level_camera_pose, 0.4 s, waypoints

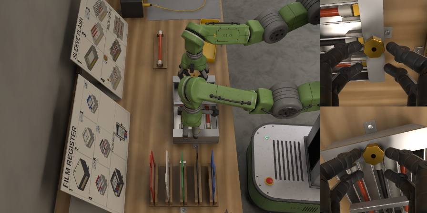R 74 1270 949, 0 100 0, 98 0 -21, 33, tips 18 -25 147, 18 24 146, -18 24 147, -18 -24 146. L 57 1271 720, 0 100 0, -12 0 -99, 33, tips 18 25 147, 18 -25 147, -18 -24 146, -18 24 147. Base. Camera 1349, -4 84 54, 100 4 0
R518817487500600500598500479033t500500500i500500500m500500500r500500500 L514818430500600500488500401033t500500500i500500500m500500500r500500500 B500500500

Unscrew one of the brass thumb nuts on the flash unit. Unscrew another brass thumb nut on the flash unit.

R516818490500600500541500409033 L516818433499600500416500446033i500500499
